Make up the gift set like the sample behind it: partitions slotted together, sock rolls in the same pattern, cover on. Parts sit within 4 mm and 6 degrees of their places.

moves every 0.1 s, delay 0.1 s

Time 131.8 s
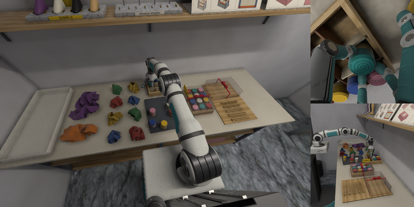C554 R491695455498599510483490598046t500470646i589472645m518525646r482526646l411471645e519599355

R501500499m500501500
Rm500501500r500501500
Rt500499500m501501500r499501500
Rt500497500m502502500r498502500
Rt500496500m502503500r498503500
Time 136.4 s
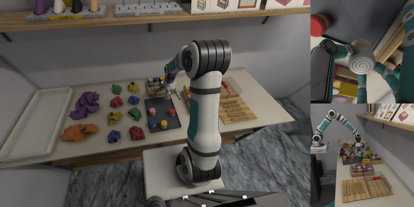C554 R526673409503599510527490596045t500469646i595469642m518525646r482524646l401468640e536544323

R481500547500488500500l505501503
R482499547500488500500i497501501l506502503
R482499547501487500500
R482499547501487500500l504501502
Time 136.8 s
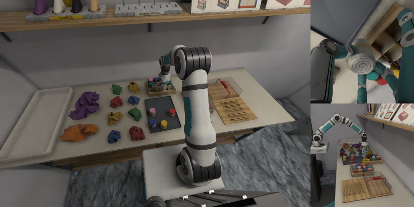C554 R518673430501600509509491599045t500469646i590471645m518525646r482524646l406470643e532556336

R482499547501488500500l504501502
R484499544501489501500
R485499541501489501500
R488504532501491500500
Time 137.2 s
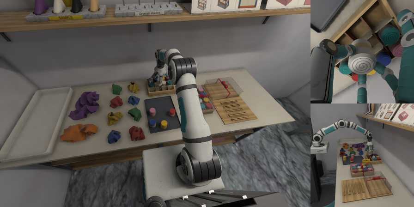C554 R510673449499600509491491599045t500469646i589471645m518525646r482524646l410471645e529573347

R492511521502495500500
R496511510502497501500
hold
R501499500
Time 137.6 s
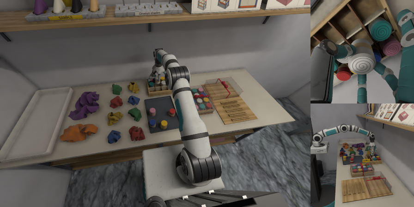C554 R506677457498599510483490598045t500469646i589471645m518525646r482524646l410471645e527587353

hold
hold
R501505500
R501515500
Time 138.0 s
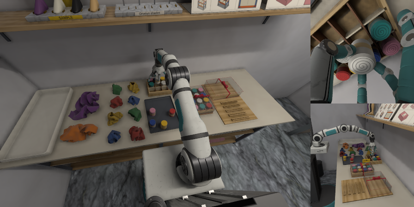C554 R506677457498599511484489598045t500469646i589471645m518525646r482524646l410471645e527587354

R501525499
R501531499
R501530499
R501525499m496492497r505494497
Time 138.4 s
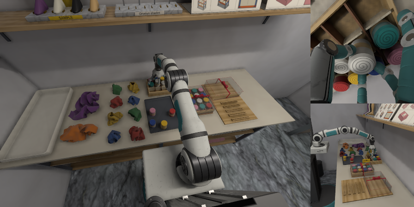C554 R506689457498599510484489598045t500469646i589471645m518525646r482524646l410471645e526593355

R501516499500500500500t500505498m498496499r503497499
R501508499t500499500m499500500r499500500
R501502499m500501500r499500500
Rr499501500
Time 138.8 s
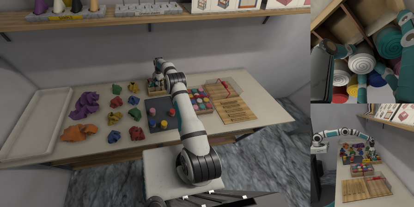C554 R506695458498599510484489598047t500468646i589471645m518525647r481525646l410471645e526598356

Rt500499500m501501500
Rr499501500
Rt500496500m502503500r498503500
Rt500497500
R501488498i510497494m502503500l490497494
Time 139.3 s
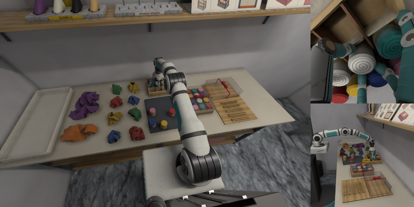C554 R506695458498599510484489598051t500466646i589471645m519527647r480527646l410471645e526598356

R501474497i516495491l487496492
R499468488500494499500i514495491m501501500r500501500l487496492
R497474475499487498500t500499500i511496493l488496492
R496484466499483498500i509497493l491497493
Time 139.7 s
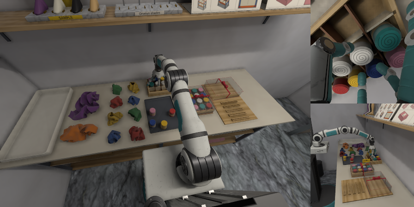C554 R506687456498599511480489597057t500464646i603467637m521530647r479529646l399467638e526590354

R497493464499482498500i507498494l492497493
R497499464498481498500
R496500464498481498500i503499497
R495500464498481498500i503499498
